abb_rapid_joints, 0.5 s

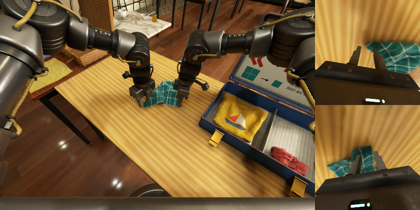R joints 99 14 -113 89 -65 10 86, 557 -108 44, 1 8 -100, -98 19 0, 37. L joints 105 3 -123 88 -58 17 41, 541 65 44, -1 0 -100, 72 -70 -1, 38. Torso joints 648. Base. Head 0 52. Camera 125 0 556, 61 0 -79, 0 -100 0
T_ROB_R: MoveAbsJ [99.4,14.4,-112.6,89.2,-65.0,9.7,86.5], vmax, fine, tool0;
T_ROB_R: g_MoveTo 37.0;
T_ROB_L: MoveAbsJ [105.4,2.9,-123.4,88.2,-58.0,16.6,41.3], vmax, fine, tool0;
T_ROB_L: g_MoveTo 37.5;
Set_torso [647.6];
Set_base [0.0,0.0,0.0];
Set_head [0.1,52.1];

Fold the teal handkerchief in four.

T_ROB_R: MoveAbsJ [98.3,14.0,-114.5,88.4,-62.7,9.2,86.2], vmax, fine, tool0;
T_ROB_L: MoveAbsJ [103.8,2.8,-123.9,88.0,-57.3,14.7,40.9], vmax, fine, tool0;
Set_torso [644.4];
